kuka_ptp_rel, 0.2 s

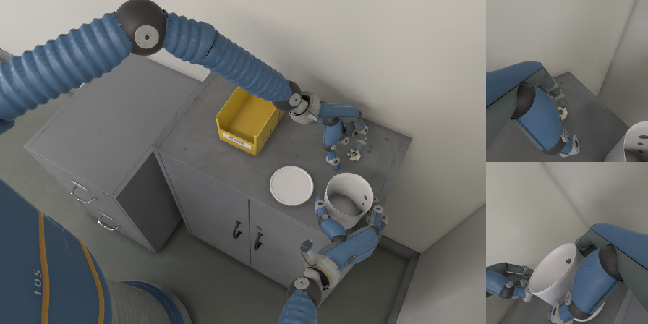R joints 69 21 79 70 -36 19 17, 890 83 79, 26 90 -34, 96 -28 0, 110, tips 29 3 198, 37 139 200, 7 139 199, -22 137 194. L joints 104 12 16 63 14 -1 8, 964 234 64, 17 -50 -85, -90 -43 8, 54, tips 26 -20 198, 26 -129 200, 11 -70 119, -18 -65 106. Torso joints 402. Camera 512 -281 1118, 11 48 -87, 96 -26 -3

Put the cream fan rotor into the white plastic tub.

R: GRIP(95.5)
L: PTP_REL {A1 0.17, A2 -1.98, A3 -3.21, A4 0.31, A5 2.08, A6 2.03, A7 2.52}
L: GRIP(42.2)
L: SET_thumb({thumb_x 0.8, thumb_y -9.0, thumb_z -5.2})
L: SET_index({index_x 1.3, index_y 9.5, index_z -8.7})
